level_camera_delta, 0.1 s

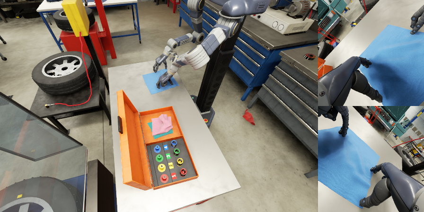R 8 803 1090, -1 100 -1, -89 -1 -45, 93, tips 17 -6 124, 23 102 125, 7 103 126, -10 41 66, -21 39 59. L 44 793 868, 16 99 2, 98 -16 13, 96, tips 15 9 124, 24 -104 125, 6 -101 126, -10 -41 66, -22 -39 59. Base. Camera 817, -1 77 63, 100 1 0

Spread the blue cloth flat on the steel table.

R501504501501500499501t500500500i500502499m500501499r500500500l500500499 L495503498500500498500t500501500i500500500m500492500l500500500 B500500500
